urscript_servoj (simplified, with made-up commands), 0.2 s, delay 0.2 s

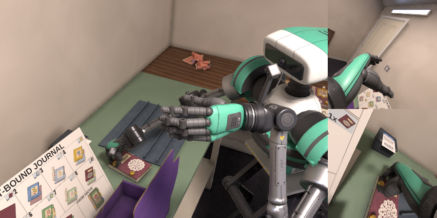R joints 47 32 -49 83 14 -93 88, 577 -269 41, 0 1 -100, 57 -82 0, 6, tips 15 32 124, 16 60 125, 7 45 63, -10 42 56, -22 41 51. L joints 59 30 -7 131 24 -85 99, 499 180 610, 73 -67 -11, -68 -70 -22, 96, tips 15 12 123, 21 -106 124, 4 -106 125, -13 -107 122, -28 -104 102. Torso joints 291. Base. Camera 708 705 979, -27 -79 -56, -96 28 6
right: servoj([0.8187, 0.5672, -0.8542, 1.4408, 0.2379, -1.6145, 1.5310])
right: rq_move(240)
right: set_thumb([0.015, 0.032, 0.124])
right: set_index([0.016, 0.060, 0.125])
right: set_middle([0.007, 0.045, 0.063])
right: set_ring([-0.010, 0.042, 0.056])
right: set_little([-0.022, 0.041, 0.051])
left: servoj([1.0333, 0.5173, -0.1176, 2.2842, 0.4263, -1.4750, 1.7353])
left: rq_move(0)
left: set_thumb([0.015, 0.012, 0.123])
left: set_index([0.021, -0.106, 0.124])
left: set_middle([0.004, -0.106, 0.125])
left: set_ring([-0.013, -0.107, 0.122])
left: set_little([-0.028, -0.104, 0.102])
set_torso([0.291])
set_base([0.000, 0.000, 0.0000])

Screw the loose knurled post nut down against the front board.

right: servoj([0.8267, 0.5480, -0.8560, 1.4151, 0.2272, -1.6337, 1.5482])
right: rq_move(255)
right: set_thumb([0.017, 0.036, 0.123])
right: set_index([0.016, 0.056, 0.124])
right: set_ring([-0.011, 0.042, 0.056])
right: set_little([-0.021, 0.041, 0.051])
left: servoj([1.0335, 0.5169, -0.1182, 2.2828, 0.4263, -1.4735, 1.7348])
set_base([0.000, 0.000, 0.0002])
